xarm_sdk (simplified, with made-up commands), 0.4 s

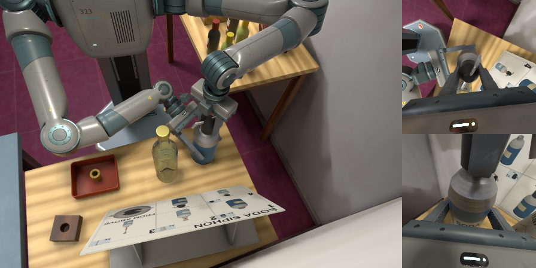R 525 269 85, 71 53 -47, 60 -80 0, 92. L 509 257 211, 0 0 -100, 81 59 0, 49. Base. Camera 905 79 922, -46 18 -87, 24 97 8
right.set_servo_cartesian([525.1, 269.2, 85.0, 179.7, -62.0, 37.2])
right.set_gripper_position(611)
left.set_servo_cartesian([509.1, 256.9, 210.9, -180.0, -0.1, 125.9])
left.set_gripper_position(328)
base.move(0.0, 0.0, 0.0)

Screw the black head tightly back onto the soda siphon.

right.set_servo_cartesian([525.3, 269.2, 85.0, 179.7, -62.0, 37.2])
right.set_gripper_position(544)
left.set_servo_cartesian([509.0, 256.8, 210.7, -179.9, -0.1, 125.9])
left.set_gripper_position(454)
base.move(0.0, 0.1, 0.0)
